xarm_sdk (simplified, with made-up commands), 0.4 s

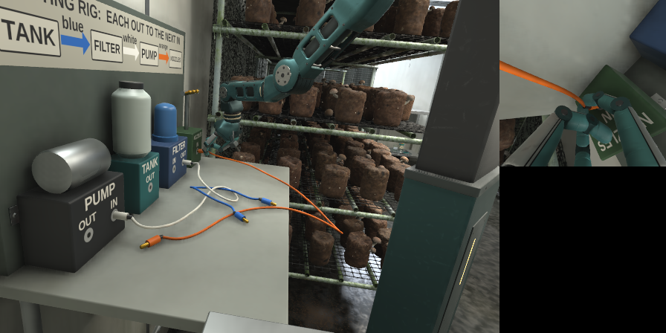R 638 20 49, 51 27 -82, 59 58 56, 17, tips 0 30 106, 8 4 148, -9 5 149. Base. Camera -247 669 333, 69 -67 -28, -68 -73 9
arm.set_servo_cartesian([637.8, 20.5, 49.3, 145.5, 7.8, 129.4])
arm.set_gripper_position(95)
arm.move_thumb(0.0, 29.9, 106.1)
arm.move_index(7.8, 4.5, 148.4)
arm.move_middle(-9.5, 5.5, 148.8)
base.move(0.0, 0.0, 0.0)

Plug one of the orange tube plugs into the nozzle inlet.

arm.set_servo_cartesian([655.0, 37.5, 55.8, 144.7, 8.2, 129.9])
arm.set_gripper_position(142)
arm.move_thumb(0.0, 29.3, 105.8)
arm.move_index(-14.9, -8.2, 131.0)
arm.move_middle(13.4, -7.9, 131.8)
base.move(-0.1, 0.0, 0.0)
